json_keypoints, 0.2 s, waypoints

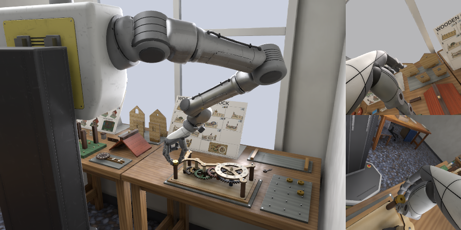R 408 -187 94, 0 -2 -100, -35 94 -2, 16, tips 16 35 133, 26 68 135, 7 66 135, -11 43 65. L 649 203 370, 0 0 -100, -100 0 0, 104, tips 9 10 133, 25 -112 135, 6 -113 135, -11 -113 131. Base. Camera -565 -525 607, 90 32 -29, 33 -94 -2
{"right": {"points": [408.0, -184.5, 214.3, 414.4, -203.8, 94.7, 401.9, -169.7, 94.0], "thumb": [16.0, 34.6, 133.5], "index": [25.7, 67.8, 135.3], "middle": [6.9, 66.3, 134.9], "ring": [-10.6, 43.5, 65.4]}, "left": {"points": [648.8, 202.7, 490.0, 586.7, 202.6, 370.1, 710.4, 202.7, 369.9], "thumb": [8.8, 9.9, 133.1], "index": [24.9, -112.5, 134.8], "middle": [6.5, -112.5, 135.3], "ring": [-11.4, -113.2, 131.3]}, "base": [0.0, 0.0, 0.000]}

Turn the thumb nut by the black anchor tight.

{"right": {"points": [406.8, -185.5, 213.7, 405.3, -197.2, 93.8, 406.9, -176.0, 93.6], "thumb": [17.0, 51.6, 128.5], "index": [23.7, 56.9, 132.3], "middle": [6.0, 57.3, 131.9], "ring": [-10.6, 44.5, 63.2]}, "left": {"points": [649.2, 202.1, 489.7, 587.1, 202.0, 369.9, 710.8, 202.2, 369.6]}, "base": [0.1, 0.0, 0.000]}
